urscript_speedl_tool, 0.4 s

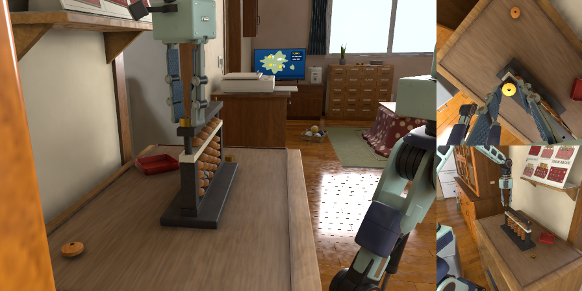R -57 114 625, 0 100 0, -77 0 64, 37. Base. Camera 339, 0 27 96, 100 2 0

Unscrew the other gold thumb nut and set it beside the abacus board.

speedl(in_tool([0.000, -0.001, -0.001, 0.00, 0.00, 0.12]), a=5)
rq_move(224)
set_base([0.000, 0.000, 0.000])
